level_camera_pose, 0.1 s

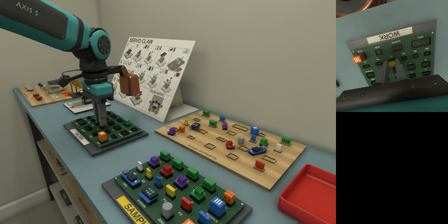R -208 269 594, 0 100 0, -66 0 75, 18. Camera 313, 0 38 93, 100 0 0
R448567398500600500434500575018

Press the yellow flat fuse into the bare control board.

R448570398500600500434500575000
